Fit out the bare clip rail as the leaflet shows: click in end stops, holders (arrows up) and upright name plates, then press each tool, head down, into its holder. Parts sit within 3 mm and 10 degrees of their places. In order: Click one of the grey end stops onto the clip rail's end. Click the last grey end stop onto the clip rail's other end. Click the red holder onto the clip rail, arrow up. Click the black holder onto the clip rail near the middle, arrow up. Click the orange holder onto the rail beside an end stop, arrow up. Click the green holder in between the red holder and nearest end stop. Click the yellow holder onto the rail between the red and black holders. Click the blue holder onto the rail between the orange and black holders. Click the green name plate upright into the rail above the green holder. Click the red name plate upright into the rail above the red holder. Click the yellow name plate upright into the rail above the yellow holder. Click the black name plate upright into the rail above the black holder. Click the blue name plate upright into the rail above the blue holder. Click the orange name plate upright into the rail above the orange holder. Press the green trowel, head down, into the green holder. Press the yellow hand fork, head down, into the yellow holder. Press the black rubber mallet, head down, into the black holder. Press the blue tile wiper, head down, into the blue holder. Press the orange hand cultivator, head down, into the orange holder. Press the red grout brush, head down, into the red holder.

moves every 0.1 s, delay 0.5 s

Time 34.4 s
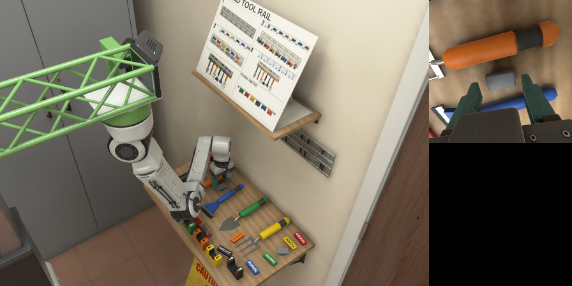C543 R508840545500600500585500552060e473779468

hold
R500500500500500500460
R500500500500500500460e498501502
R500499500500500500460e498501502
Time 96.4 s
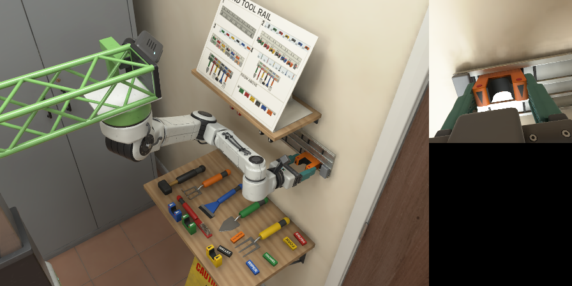C543 R579747487581515557442500582069e488737526

R507499505
R507499505
hold
R504499503
R501499501
R501499501
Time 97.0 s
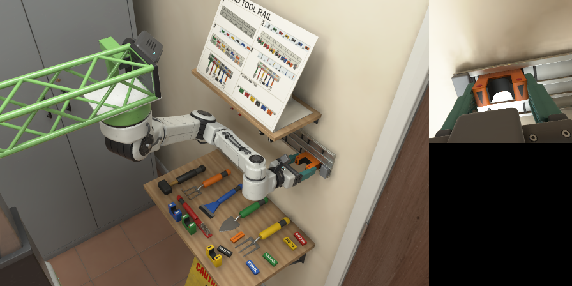C543 R579747487581515557442500582069e488737526

R501499501
hold
hold
R503500502501500499500
R504500503502500497500
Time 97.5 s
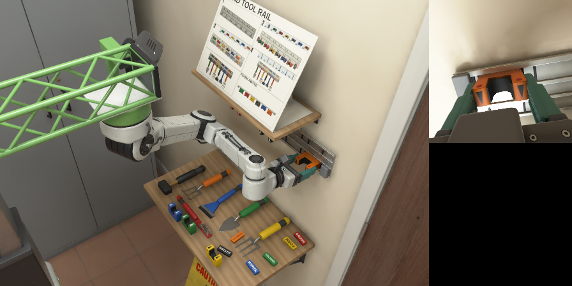C543 R579747487581515557442500582069e488737526

R507500505
R509500507
R509500507
hold
R509499506500500501500
R509499506498500502500
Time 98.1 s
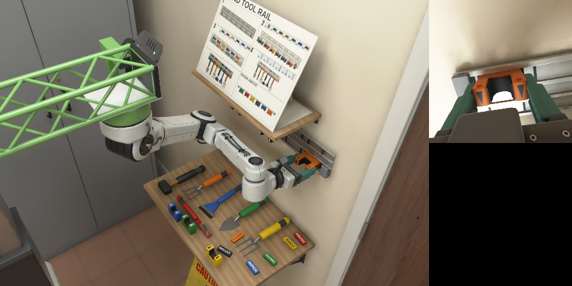C543 R579747487581512557442500582069e488737526

R509498506497500503500
R509498506497500504500
hold
R508497505
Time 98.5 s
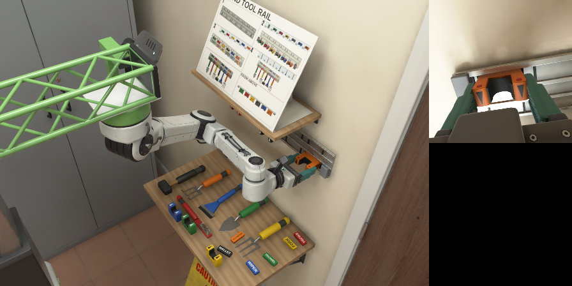C543 R579747487581513557442500582069e487737526

R504498503500500499500
R500498500501500497500
R500498499
hold
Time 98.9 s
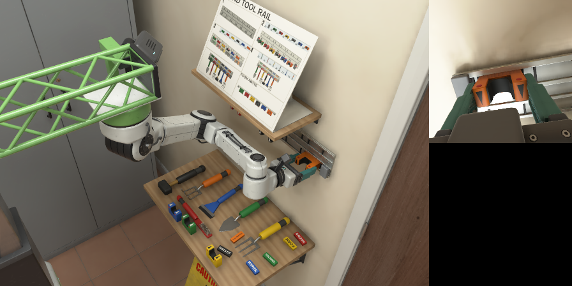C543 R579747487580517557442500582069e488736526

hold
R500498499501500498513
hold
hold
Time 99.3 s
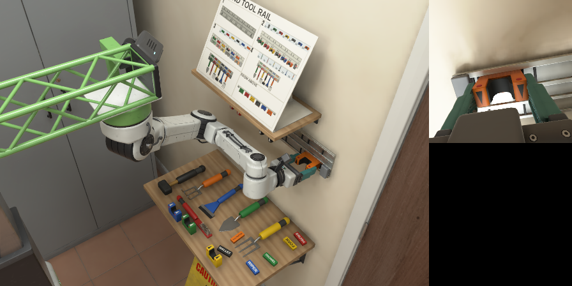C543 R579747487580517557442500582069e488736526

hold
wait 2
R494500496
R484500489
R474503484494499499500
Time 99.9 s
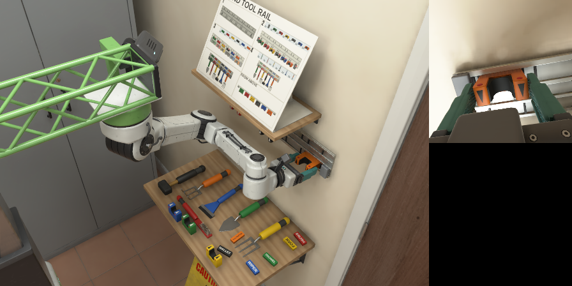C543 R579746487581516557442500582081e488736526

R466509485484497497500
R463515490475495496500
R463518495472493495500
R465520498472492495500
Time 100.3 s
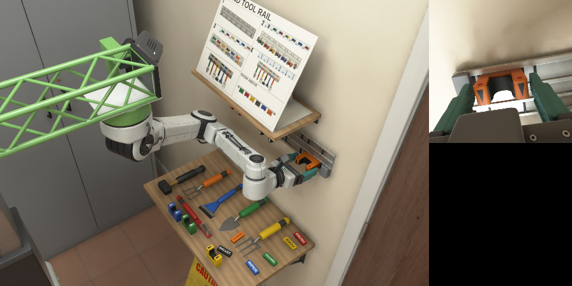C543 R578746487581515557442500582082e488736526

R466521500473490496500
R467522501473489496500
R469522502473488496500
R470522503474488497500
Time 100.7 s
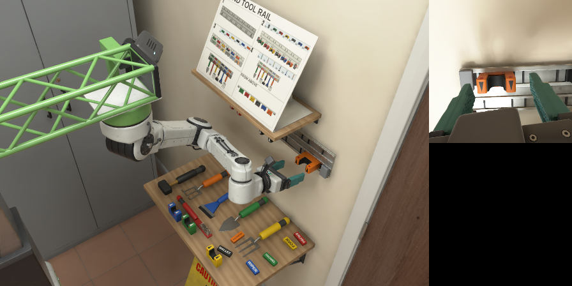C543 R565750481579524556440519578082e482745524

R470521503474487497500e467511495
R470521503475485498500e486486519
R471521504475484499500e500468534
R472522504476483499500e500468533
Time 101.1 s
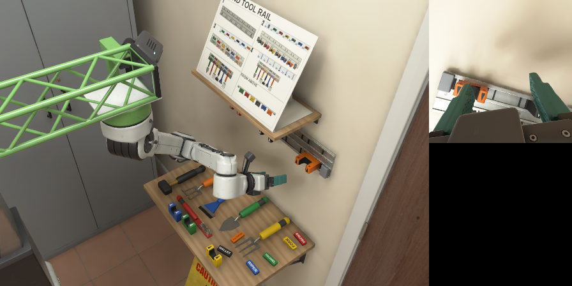C543 R551759481574542553433550555082e466758520

R472522504477482499500e491478523
R472521504477481500500e480489512
R472521504478481501500e469502501
R472522504479480501500e461512491
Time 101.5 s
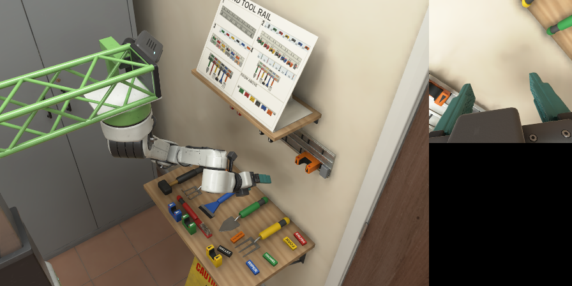C543 R538768482566558547428567518082e453762520

R473522504479479501500
R473521504480478502500
R473521504481478503500
R473522504482477504500
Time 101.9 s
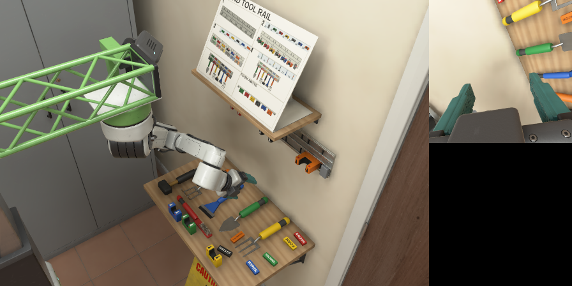C543 R526777484556573540430567476082e449752530

R473522504483476504500
R473523504484476504500
R473523504485476505500
R472523504486475506500e471507477
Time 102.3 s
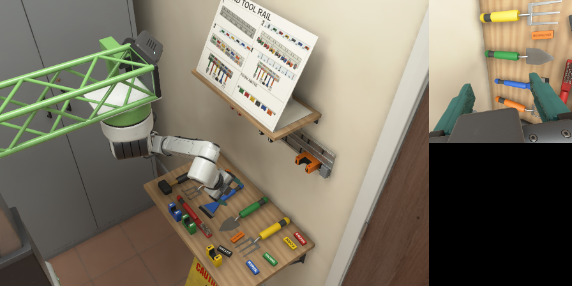C543 R515786486544584531442553438082e432758525

R473524504486475507500e474507476
R473525504487474507500e477506477
R473525504489474508500e480505478
R473526504490474509500e483505478
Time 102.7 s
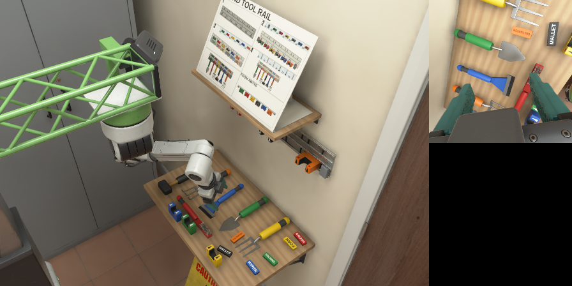C543 R503796488530593521466531411082e417762517

R473528504491474510500e486505479
R474530503492474510500e490506479
R476532502493474511500e494507479
R481530501494478510500e498507483
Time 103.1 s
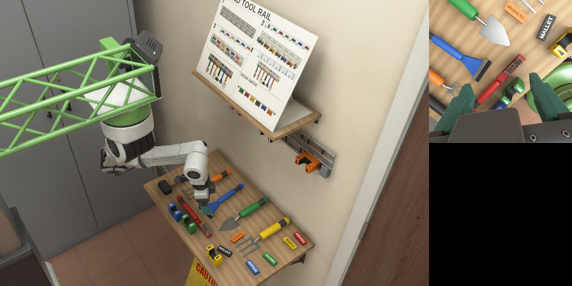C543 R492806490515598510500510401082e405764508

R488525500496485507500e501506489
R494516499498492504500e501504494
hold
R500501500
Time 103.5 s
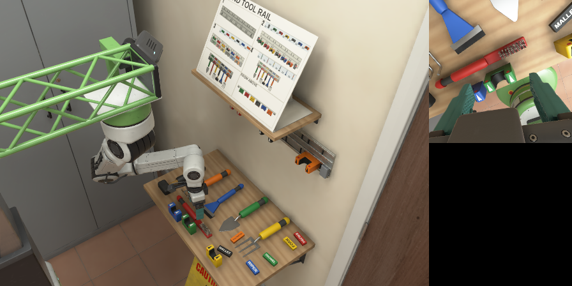C543 R481818492499600500537500407082e399766499

hold
hold
R500499500500500500494
hold
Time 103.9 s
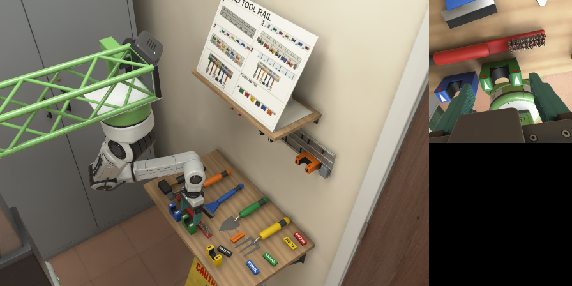C543 R475828492489599492558500418082e398769494

hold
R500500500
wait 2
R500501500
R498507499
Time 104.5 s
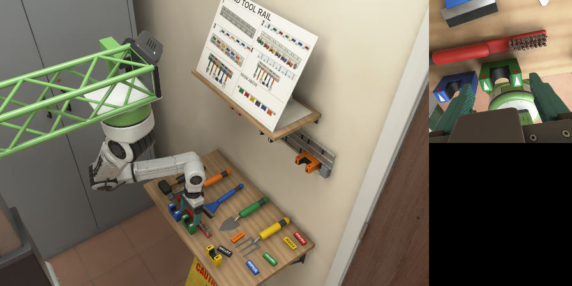C543 R475828492489599492558500419082e398769494

R497513498500501500500
R497518498
R498519499
R498515499
R499509499
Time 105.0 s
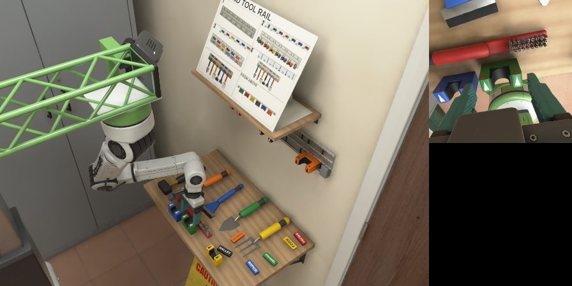C543 R475829492489599492558500419076e398769494

hold
R500501499
hold
hold
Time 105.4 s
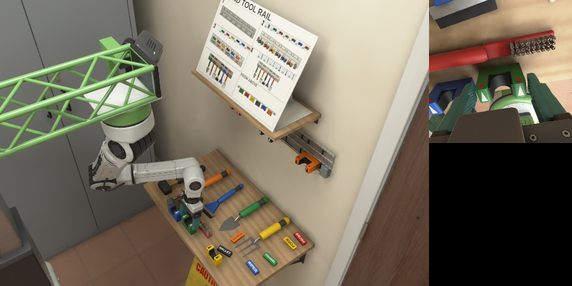C543 R474837492489599492557500418076e398769493

hold
R500499500500500500460
R500500500500500500460
R500500500500500500460
hold
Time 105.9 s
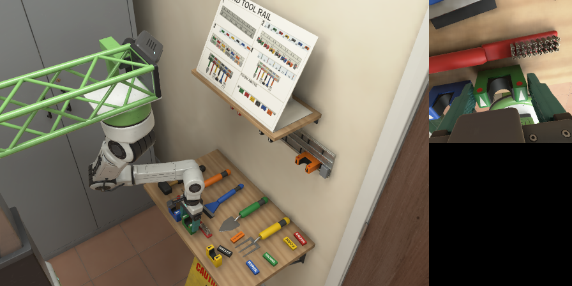C543 R474838491489599492557500418076e398769493

R500499500500500500460
R500499500500500500490
R500494500500500500490e499501497
R501485501500500500490
R502472505502500497500
R504459511506500492500
R506452519510499488500e481487501
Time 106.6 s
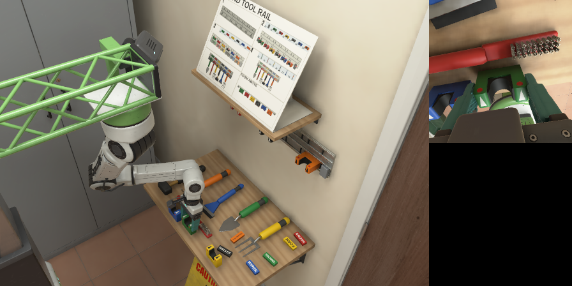C543 R474838491489599492557500418070e398769493

R507454526512499486500e480487498
R508458531512500485500e480487498
R508461533512500485500e480487498
R507462534512499485500e481487496
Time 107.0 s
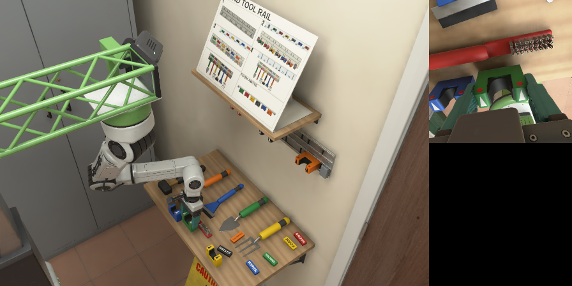C543 R474832492490599493557500418069e397768493

R507464534512499485500e482487494
R508466534512500485500e483488493
R508467534512500485500e484489492
R508467535511500485500e485491491
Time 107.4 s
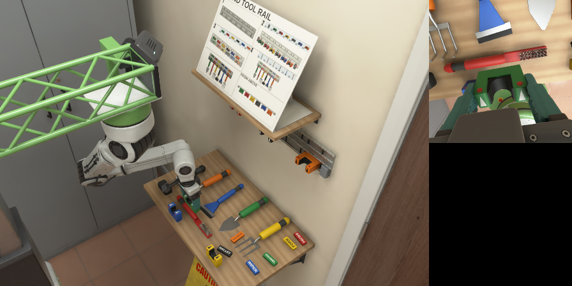C543 R477813502510599508558501418069e389763494

R507467535511500484500
R508468535512499484500
R508469535512499485500
R508469536512500485500
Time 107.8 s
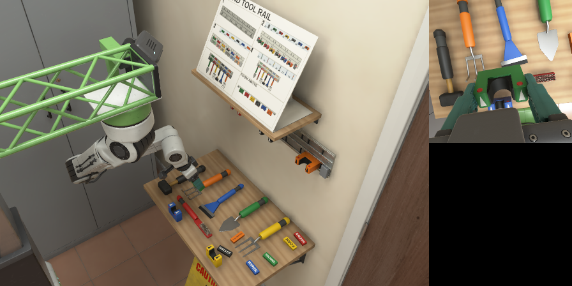C543 R481798516531592524559502419069e381757492

R508469536512500485500
R509469536512499484500
R509470537512499484500
R509470538512500484500
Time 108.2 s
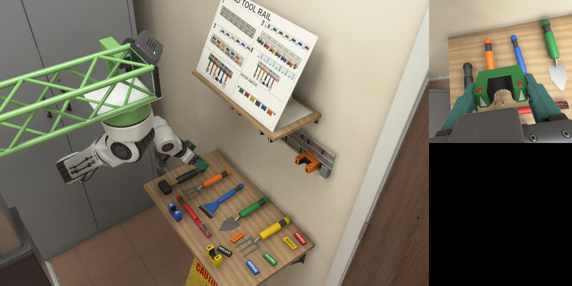C543 R484784531550578538559501420069e376754489

R510469538511500485500
R512469539511500485500
R514470540512500484500
R517471542512500484500
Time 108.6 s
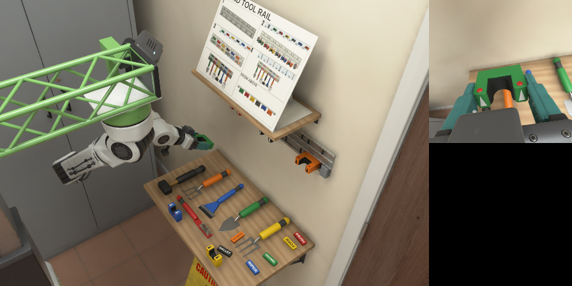C543 R488771546565558549560501420069e374753487

R521473543511500484500
R522480537509500487500
R520490525506499492500
R514497513
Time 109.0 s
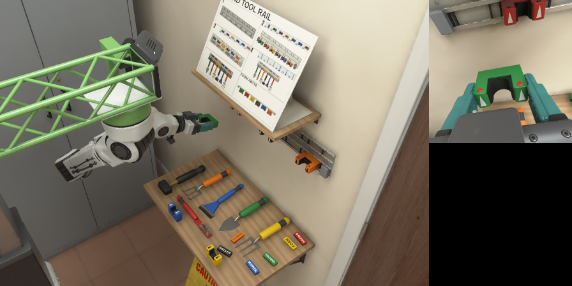C543 R493758562575534557560500420069e376752492

R508500504
R502500501500500500500
hold
hold
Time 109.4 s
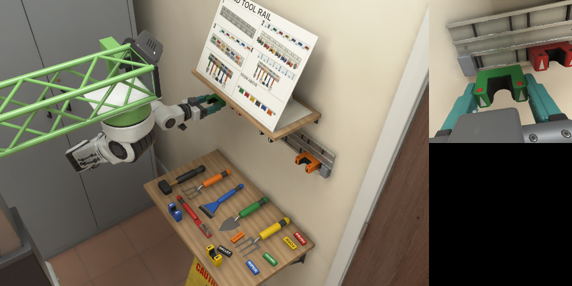C543 R501747579580509560560499420069e383752503

hold
hold
R500500499
hold
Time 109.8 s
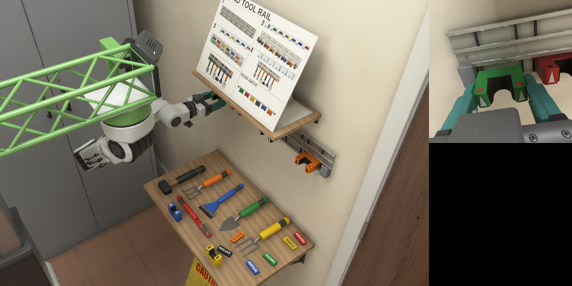C543 R505746583579505561561500420069e387754505

R500500499
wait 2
R505499503
R510499506501501500500
R511499506
R507499504
R504501501
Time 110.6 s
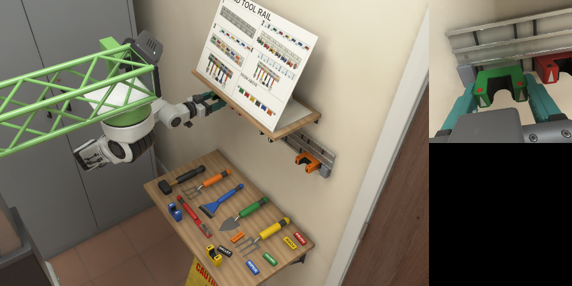C543 R505747582580505560560500420069e387754505

R503503499
R503501499498501502500
R502499500496503506500
R502498501496503506500
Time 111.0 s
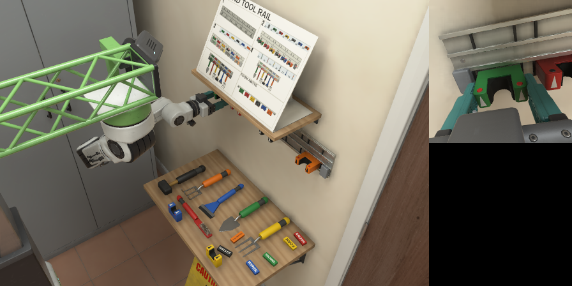C543 R509746584580505560560500420069e389754508

R502499502497502504500
R502499501
hold
hold
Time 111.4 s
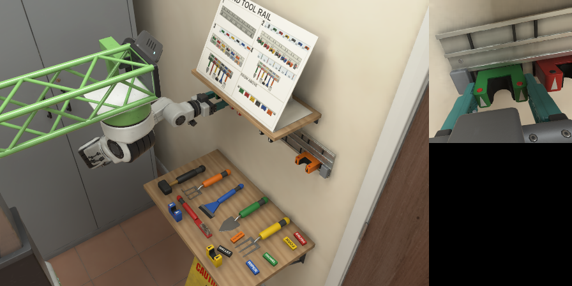C543 R509747585580507559559500420069e391755509

hold
R503500502
R505499503
R507499505
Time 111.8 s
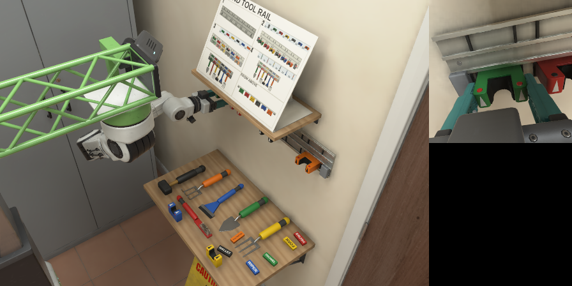C543 R510746585581513557558500418069e389749513

R508500506
hold
R507500505
R504500503
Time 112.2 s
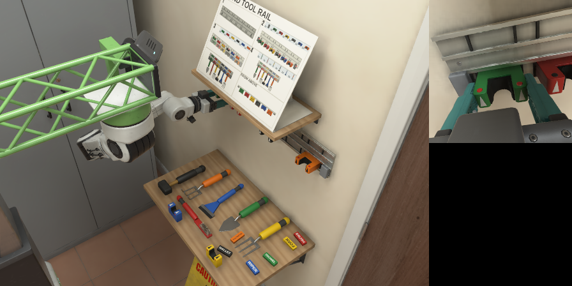C543 R510746585581514557557500418069e389749514

R502500501
R502500500
R502500500
hold
hold
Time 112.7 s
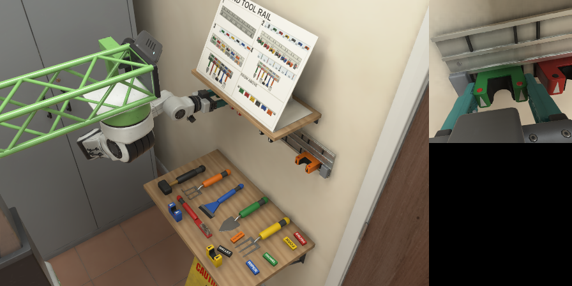C543 R510746585581514557557500418069e390749514

R500500500500500500500
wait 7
R500500500500500500513
hold
hold
hold
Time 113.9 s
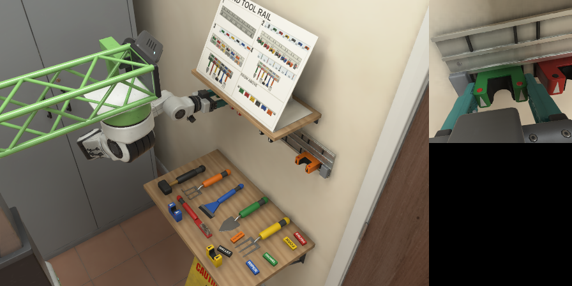C543 R510746585581514557557500418069e389749514

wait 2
R498499498
R490499492
R480500484
R469501476
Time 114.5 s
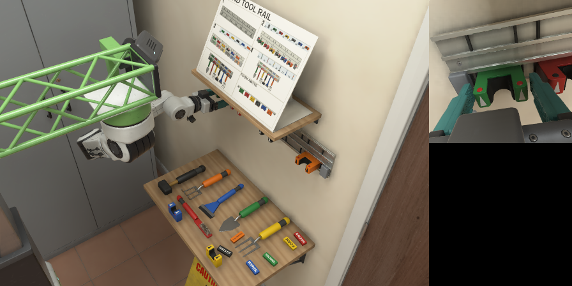C543 R510746586581514557557500418082e389749514

R464506471501501502500
R473521468502502509500
R486534467503503515500
R496537464503504518500
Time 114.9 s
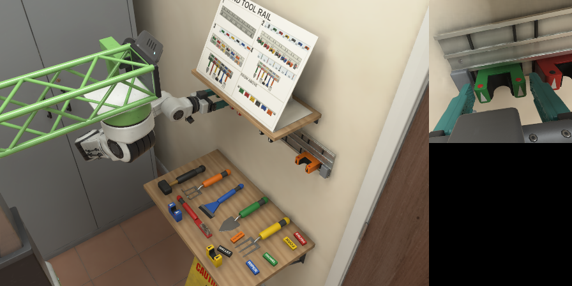C543 R507746583581514557557500418082e388749513

R498533462503504518500
R500529461503504518500
R501528462503505519500
R502526462502506519500
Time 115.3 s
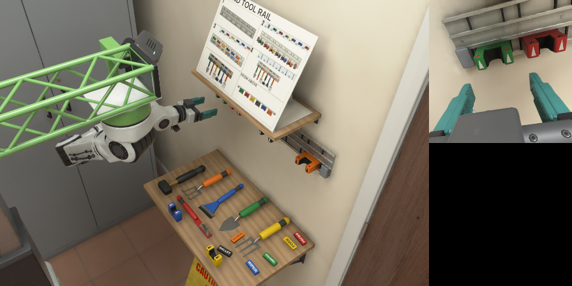C543 R495754570580521556555509417082e374745499

R502524462502506518500
R503523462502507518500
R503523462502507518500
R503522463501508517500
